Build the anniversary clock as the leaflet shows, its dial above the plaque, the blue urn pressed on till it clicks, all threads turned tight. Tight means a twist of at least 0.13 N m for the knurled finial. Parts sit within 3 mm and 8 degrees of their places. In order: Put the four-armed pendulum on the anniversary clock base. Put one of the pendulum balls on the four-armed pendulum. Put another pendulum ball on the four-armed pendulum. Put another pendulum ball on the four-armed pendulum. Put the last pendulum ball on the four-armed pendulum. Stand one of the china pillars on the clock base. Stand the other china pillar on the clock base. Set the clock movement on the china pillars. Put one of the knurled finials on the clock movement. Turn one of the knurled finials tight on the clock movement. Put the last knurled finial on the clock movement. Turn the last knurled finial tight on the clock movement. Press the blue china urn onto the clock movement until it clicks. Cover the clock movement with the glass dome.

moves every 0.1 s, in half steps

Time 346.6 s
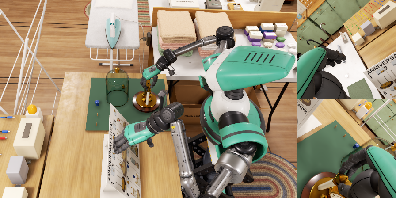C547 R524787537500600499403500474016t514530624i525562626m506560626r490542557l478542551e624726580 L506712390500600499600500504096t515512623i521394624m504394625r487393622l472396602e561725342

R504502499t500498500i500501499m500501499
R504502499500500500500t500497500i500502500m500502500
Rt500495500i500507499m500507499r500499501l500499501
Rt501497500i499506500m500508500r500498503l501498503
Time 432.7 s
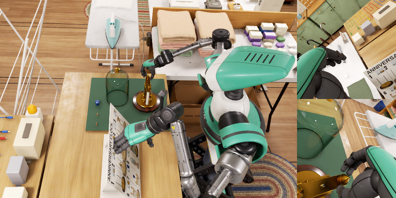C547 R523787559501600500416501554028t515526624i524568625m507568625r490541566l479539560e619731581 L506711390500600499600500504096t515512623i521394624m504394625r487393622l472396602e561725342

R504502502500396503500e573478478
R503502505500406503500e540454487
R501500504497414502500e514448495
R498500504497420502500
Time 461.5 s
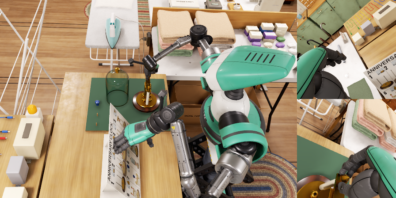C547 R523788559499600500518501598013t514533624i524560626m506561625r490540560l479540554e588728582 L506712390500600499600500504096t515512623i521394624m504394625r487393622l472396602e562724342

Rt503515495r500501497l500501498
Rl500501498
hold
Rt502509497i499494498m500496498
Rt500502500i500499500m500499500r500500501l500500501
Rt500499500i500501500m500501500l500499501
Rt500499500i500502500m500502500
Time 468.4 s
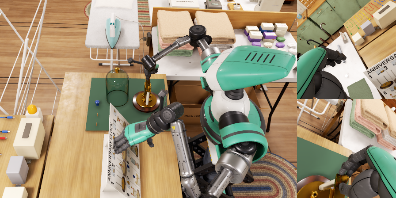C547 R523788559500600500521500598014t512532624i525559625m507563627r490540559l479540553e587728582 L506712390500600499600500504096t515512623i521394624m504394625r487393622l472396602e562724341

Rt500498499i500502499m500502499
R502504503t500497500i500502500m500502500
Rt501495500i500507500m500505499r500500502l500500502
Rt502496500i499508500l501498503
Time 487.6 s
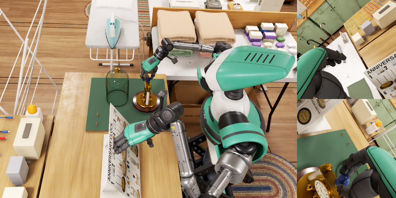C547 R524780547497600503416500445019t515528624i524562625m506563625r490543556l478542551e625748576 L506712390500600499600500504096t515512623i521394624m504394625r487393622l472396602e562724342

Rm500495498
R502502503
R505504507
R507508510501500502500
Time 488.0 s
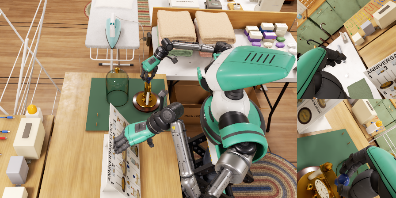C547 R524780548497600503416500445019t515528625i524562625m506563625r490543556l478542551e625748576 L506712390500600499600500504096t515512623i521394624m504394625r487393622l472396602e562724342

R503510508
R501508504
R500508503
R500510503
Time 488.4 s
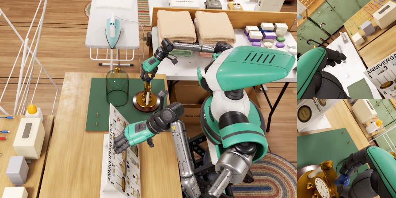C547 R524782548497600504416500445019t515528625i524562625m506563625r490543556l478542551e626748576 L506712390500600499600500504096t515512623i521394624m504394625r487393622l472396602e562724342

R500510503
R501508502
hold
hold
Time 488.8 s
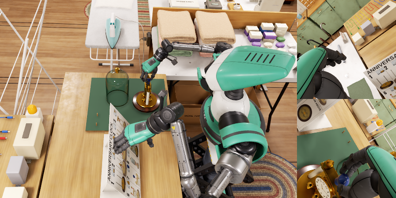C547 R524783548497600504416500445019t515528625i524562625m506563625r490543556l478542551e626748576 L506712390500600499600500504096t515512623i521394624m504394625r487393622l472396602e562724342

hold
R502508503t501514496i499494498m500492497
R502514503t501516495m500491496
R501516502t502518495i498492498m500490496
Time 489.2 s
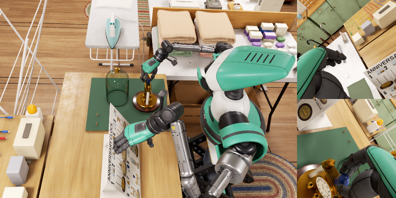C547 R524784548497600504416499445018t515529624i524561625m506563625r490543556l478542551e626748576 L506712390500600499600500504096t515512623i521394624m504394625r487393622l472396602e562724342

R501514502
R501518502t502519494i498491497m499490496
R501522502t502521494i499490497m499488496e503504498
R502526503t502524492i499489496m499488495e502508496
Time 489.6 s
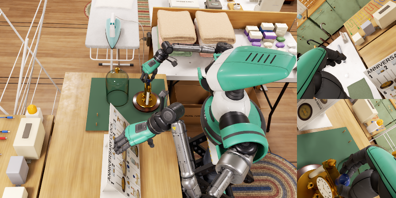C547 R524785548496600504416499445018t514528624i524560625m506561625r490543556l478542551e626748576 L506711390500600499600500504096t515512623i521394624m504394625r487393622l472396602e562724341

R501528504t503525492
R502530503t503526491
Rm500489496
hold
hold
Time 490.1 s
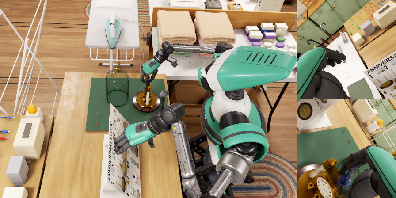C547 R524785548496600505416499445017t514528624i525559624m505561624r490543556l478542551e626749575 L507712390500600499600500504096t515512623i521394624m504394625r487393622l472396602e562724341

R501520504
R501514504
R501510504
R501506504
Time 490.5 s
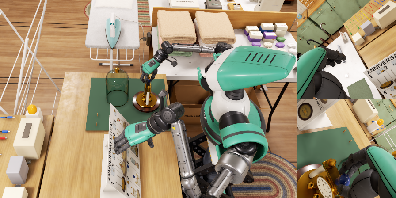C547 R524785548497600504416499445017t514529624i525559625m506562624r490543556l478542551e626749576 L506712390500600499600500504096t515512623i521394624m504394625r487393622l472396602e562724342

R501504504500500500500
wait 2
R501504504t502519495i497493498m500491497
R501502504t501514497i498495499m500493498
R500500503t501511498i498496499m500494499
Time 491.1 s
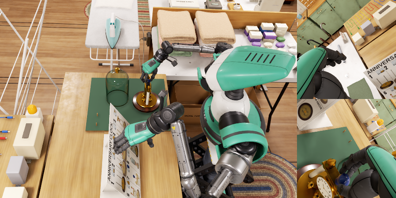C547 R524785548497600504417500445018t515529624i524561625m506562625r490543556l478542551e626748576 L506711390500600499600500504096t515512623i521394624m504394625r487393622l472396602e562724342

R500498503t501509498i499497499m500495499
Rt500507498r500500501
Rt500506498i499498499m500496498r500499502l501500501
Rr500499503l501499502
R502500503t500505499m500497499r500499503l501499503
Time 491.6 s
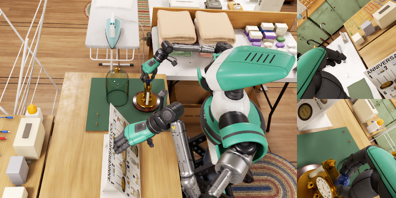C547 R524784548497600504416500445020t515527625i524561625m506562626r490542557l478541552e626748576 L506712390500600499600500504096t515512623i521394624m504394625r487393622l472396602e562724342

Rt500504499i500499499m500498499l500499501
Rt500501500i500499500m500499500r500500499l500500499
Rt500499500i500501500m500500499
Rm500501500
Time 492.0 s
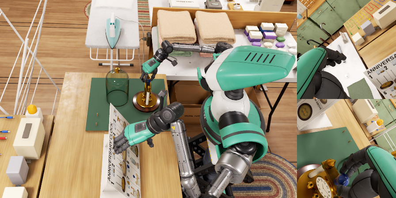C547 R524784548496600504416499445023t515526625i524563626m506564626r490542558l478541552e626748576 L506712390500600499600500504096t515512623i521394624m504394625r487393622l472396602e562724342

Rt500498500i500502500m500502500l500501499
Rt500497500i500502500m500502500
R501502502t500495500i500507500m500506500r500500501l500500501
Ri500507500m500507500r500500503l500500503
Rt500498500m500505500r500499504l500499504
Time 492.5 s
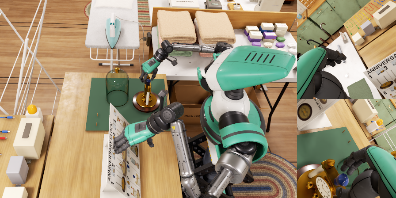C547 R524784548497600504416499445034t515522625i524570626m506570626r490542559l478541553e626748576 L506712390500600499600500504096t515512623i521394624m504394625r487393622l472396602e562724342

Rl501497504
Rt500501500l501498503
Rr500500502l501499503
Rr500500502
Rr500500502
Rr500500502l500500502
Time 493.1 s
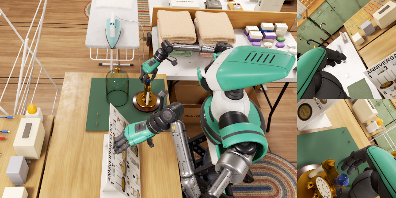C547 R524784548497600504416500445034t515522625i524571626m506571626r490541563l479539558e626748576 L506712390500600499600500504096t515512623i521394624m504394625r487393622l472396602e562724341

Rr500500502
hold
R502498503r500499501
R504478502r500499501
R504456502t500498500i500502500m500502500e491502501
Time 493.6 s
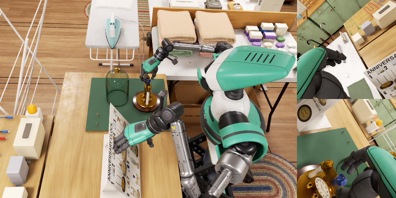C547 R524781548497600504416500445034t515522625i524571626m506571626r490540566l478539560e626748576 L506712390500600499600500504096t515512623i521394624m504394625r487393622l472396602e562724342

R496444505500498500500e479496508
R483440507499492498500e463488517
R455446510499484498500
R425450512497476500500
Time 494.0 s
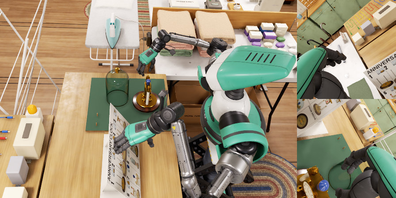C547 R517768549497600504421500438038t515521625i524573626m506573626r490540566l478539560e618745579 L506711390500600499600500504096t515512623i521394624m504394625r487393622l472396602e562724341

R409456513496468498500
R402458513496464498500
R400464514499462498500
R402468513499464498500
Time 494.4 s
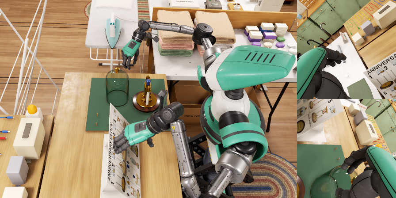C547 R496759552499600501441500419038t515521625i524573626m506573626r490540566l478539560e593726583 L506712390500600499600500504096t515512623i521394624m504394625r487393622l472396602e562724341

R409480513497472500500
R422496511498478501500
R447518508501486502500
R475530506501492502500
